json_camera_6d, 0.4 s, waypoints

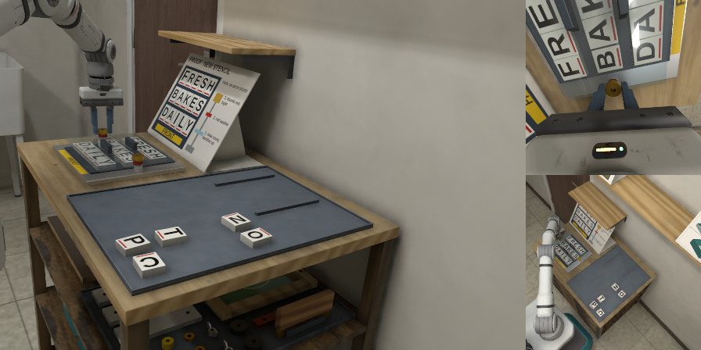R -467 -133 1336, -9 94 34, -86 10 -49, 29. Base. Camera 434, 9 -93 -35
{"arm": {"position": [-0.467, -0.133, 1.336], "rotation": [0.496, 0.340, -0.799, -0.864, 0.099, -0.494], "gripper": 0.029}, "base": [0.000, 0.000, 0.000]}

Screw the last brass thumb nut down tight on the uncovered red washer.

{"arm": {"position": [-0.467, -0.133, 1.336], "rotation": [0.486, 0.343, -0.804, -0.870, 0.103, -0.482], "gripper": 0.040}, "base": [0.000, 0.000, 0.000]}
